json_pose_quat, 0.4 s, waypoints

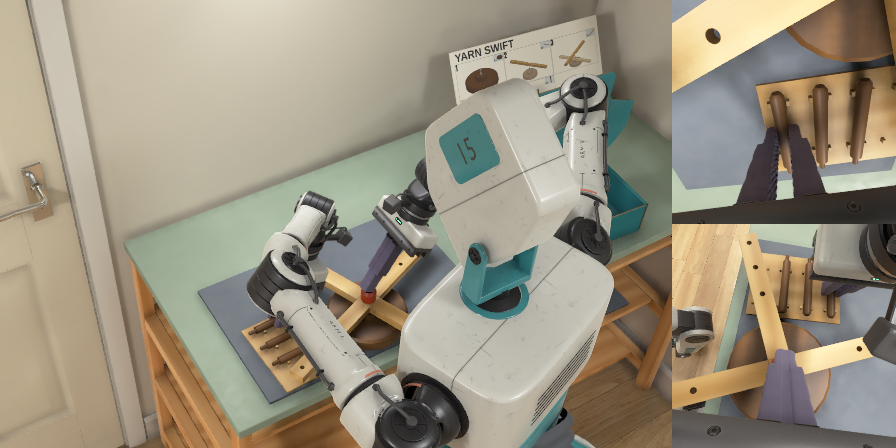R 382 -127 863, 17 48 -86, 94 -33 0, 0. L 505 -4 781, 9 31 -95, -96 29 0, 13. Base. Camera -338 911 2284, 43 -56 -71, -77 -63 3
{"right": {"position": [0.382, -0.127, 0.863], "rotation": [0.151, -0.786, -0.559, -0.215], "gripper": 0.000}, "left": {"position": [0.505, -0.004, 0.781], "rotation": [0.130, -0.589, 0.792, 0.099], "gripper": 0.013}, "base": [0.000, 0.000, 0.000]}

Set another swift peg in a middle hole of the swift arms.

{"right": {"position": [0.383, -0.128, 0.858], "rotation": [0.150, -0.787, -0.560, -0.212]}, "left": {"position": [0.504, -0.002, 0.817], "rotation": [0.050, -0.604, 0.795, 0.040], "gripper": 0.000}}
